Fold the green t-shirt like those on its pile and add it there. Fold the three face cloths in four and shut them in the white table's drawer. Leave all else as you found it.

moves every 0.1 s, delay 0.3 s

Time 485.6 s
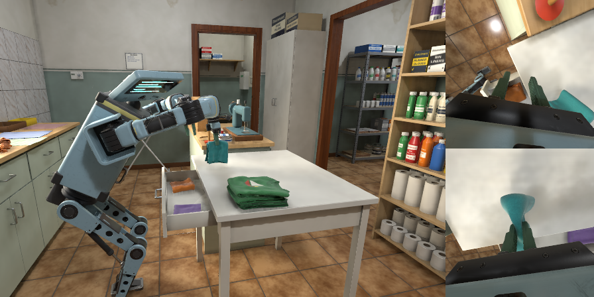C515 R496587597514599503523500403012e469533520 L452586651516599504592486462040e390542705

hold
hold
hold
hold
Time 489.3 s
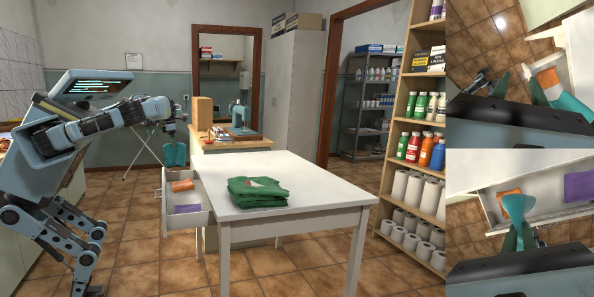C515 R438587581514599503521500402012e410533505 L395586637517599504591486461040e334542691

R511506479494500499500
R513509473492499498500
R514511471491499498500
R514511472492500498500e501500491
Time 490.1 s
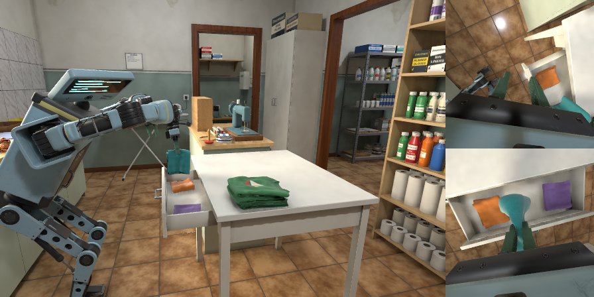C515 R447593563518597485522482404012e411534499 L395586637517599504591486461040e334542691

R512515472491500498500
R512517472491500497500
R511518474491500497500
R510520476490500498504
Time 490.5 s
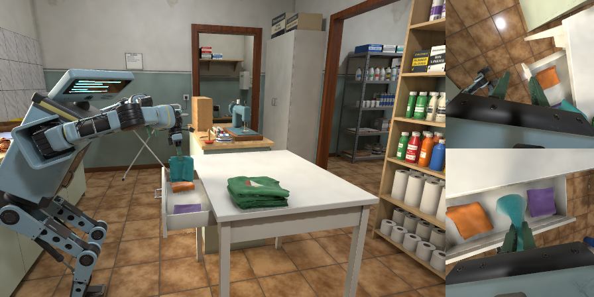C515 R452600551520594472522468408012e412537496 L395586637517599504591486461040e334542691

R508521479490500498500
R507522483491500498500e501506505
R506524486491500498500e502510509
R505525488491500497500e502513509
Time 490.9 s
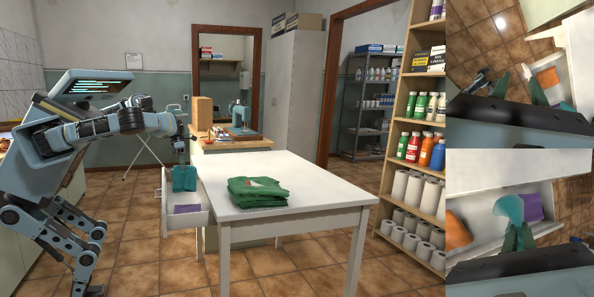C515 R456609540524588459520455413012e413541494 L395586637517599504591486461040e334542691

R503523491493500498500
R501517495495500499500
R501508498497500499500
hold
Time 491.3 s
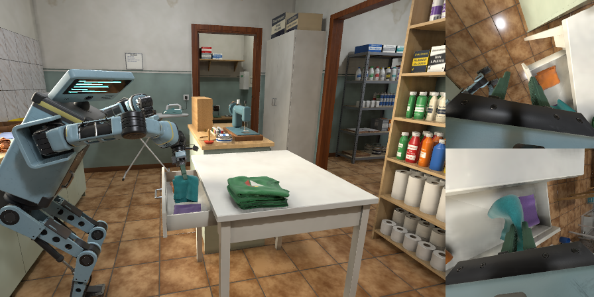C515 R458619535526582448519443420012e414546498 L395586637516599504591486461040e334542691

hold
hold
hold
hold
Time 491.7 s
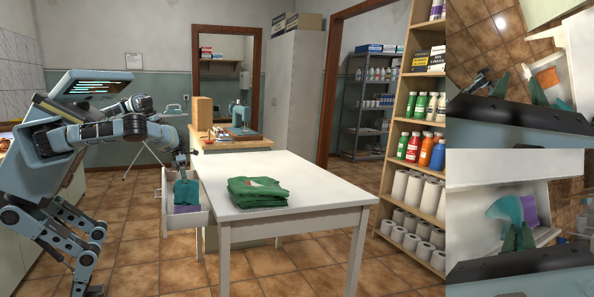C515 R459621534527580446518441421012e414547499 L395586637517599504591486461040e334542691

hold
R501500496500501499500
R503499491500502498500
R506499487500503497500
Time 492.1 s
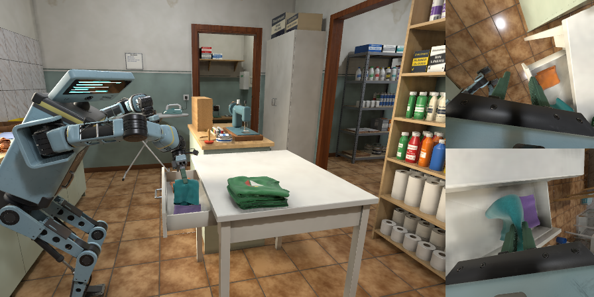C515 R459621534527580446518441421012e414547499 L395586637517599504591486461040e334542691

R507499485500505497500
R506499487501505496500
R504499490501505496500
R503499493500505496500
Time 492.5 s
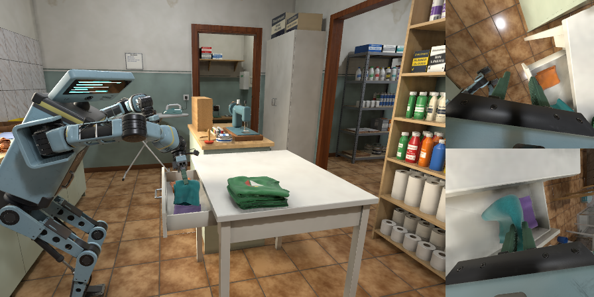C515 R461621529527579445512441420012e414547496 L395586637517599504591486461040e334542691

R502500496500505496500
R501505500
R499510502
R498511505e500504506
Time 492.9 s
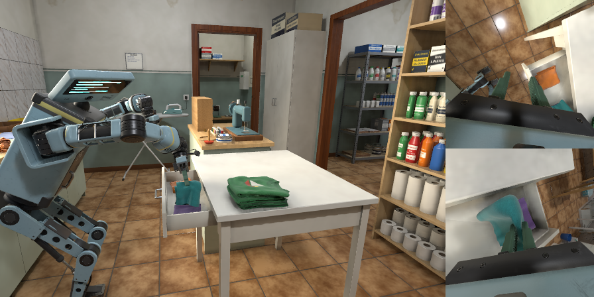C515 R462621526528578444502441419011e414547494 L395586637517599504591486461040e334542691

R499509507e500503509
R498506508500499501500
R496504509499498502500
R496502511499497502500
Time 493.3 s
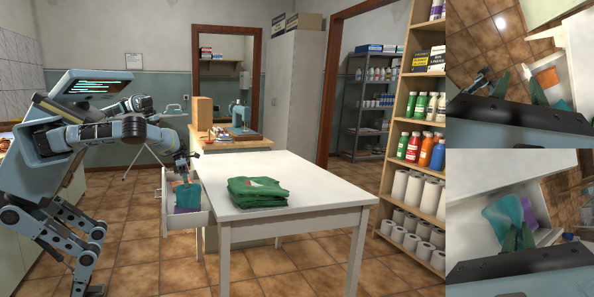C515 R462625528528578444502441419011e414549497 L395586637517599504591486461040e334542691

R496502512499497502500
R496501513499497502500
R496501513499497502500
R496502512499498502500
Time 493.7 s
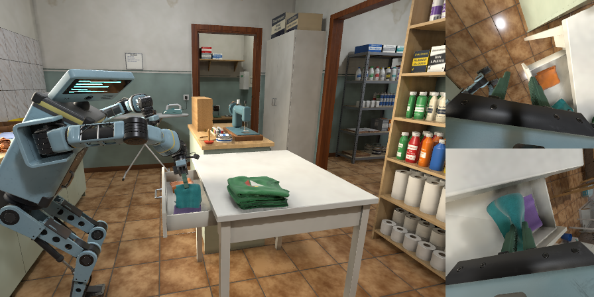C515 R460626532528578444507440420011e414551501 L395586637517599504591486461040e334542691

R496502512499498502500
R496502512499497502500
R495502512499497502500
R496502511499497502500
